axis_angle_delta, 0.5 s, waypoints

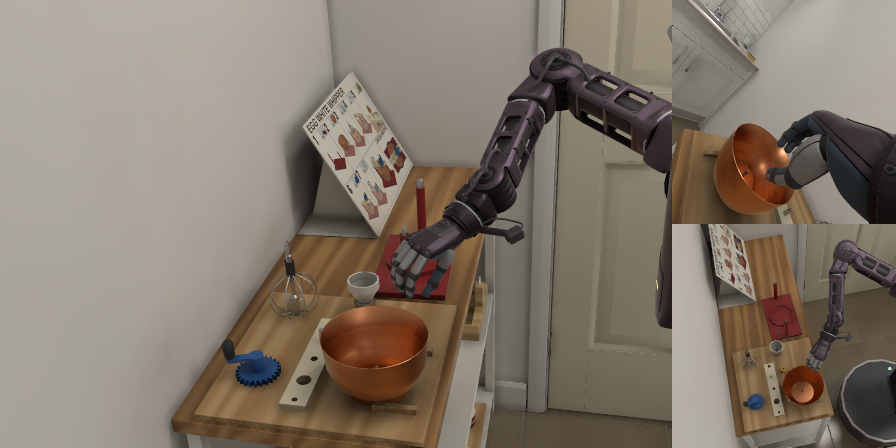R 463 39 170, 29 33 -90, 43 79 43, 30, tips 12 18 105, 18 60 105, 3 61 105, -10 61 102, -23 63 92. Base. Camera 123 1002 806, 39 -80 -45, -91 -40 -9

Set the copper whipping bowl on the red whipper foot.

position: 0.3 -1.0 -5.3; rotation: 0.35 -0.22 0.91 7.1; gripper: 3.0; index: 0.0 0.1 0.0; middle: 0.0 0.0 0.0; ring: 0.0 0.0 0.0; little: 0.0 0.0 0.0
